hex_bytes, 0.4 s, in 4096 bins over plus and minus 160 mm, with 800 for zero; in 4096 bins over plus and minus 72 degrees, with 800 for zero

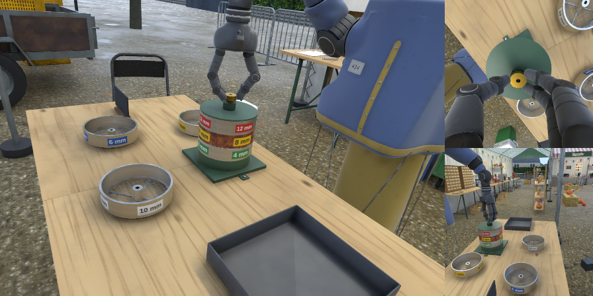R 44 228 767, 1 100 1, -100 1 0, 24, tips 0 -28 176, 15 19 178, -15 18 178. Camera 445, 4 46 88, 100 -9 0

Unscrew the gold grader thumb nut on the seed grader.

7FC7F77FE8087FC7BFBB980078780780088F8068008A7802
